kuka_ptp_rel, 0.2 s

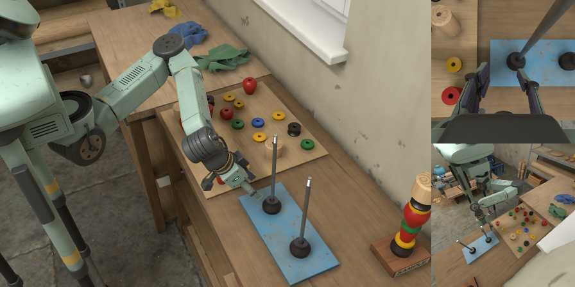R joints -27 102 87 136 111 91 75, 604 -235 86, 52 -5 -85, -9 -100 0, 56. Torso joints 596. Base. Camera 217 -881 953, 30 67 -68, 89 -46 -6

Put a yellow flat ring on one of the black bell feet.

PTP_REL {A1 -9.43, A2 0.22, A3 -2.36, A4 4.48, A5 -0.96, A6 -1.97, A7 4.30}
